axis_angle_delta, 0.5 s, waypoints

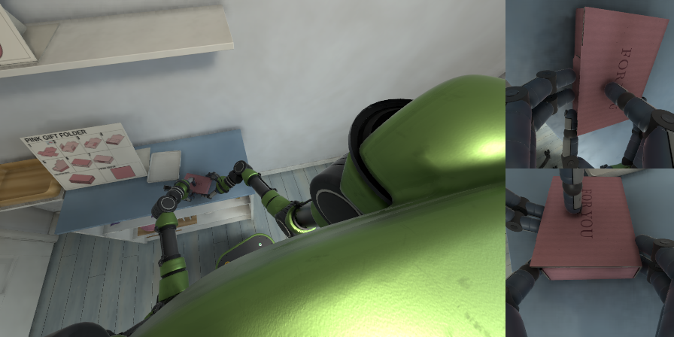R 511 0 21, 56 64 -53, 76 -65 3, 86, tips 0 -51 145, 12 52 146, -12 52 147. L 519 67 41, 27 -25 -93, 68 -64 36, 29, tips 0 24 146, 12 -22 147, -12 -23 147. Base. Camera 87 -32 893, 40 -23 -89, -51 -86 0

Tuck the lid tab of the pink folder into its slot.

right position: -0.1 0.0 -0.1; rotation: -0.20 0.33 0.92 0.2; gripper: 7.1; thumb: 0.0 1.8 0.0; index: 0.0 -1.3 0.0; middle: 0.0 -1.9 0.0
left position: 0.2 -0.2 -0.9; rotation: 0.45 0.89 0.00 0.8; gripper: 2.7; thumb: 0.0 -0.1 0.0; index: 0.0 0.2 -0.1; middle: 0.0 0.2 -0.1
base: 0.0 0.0 0.0
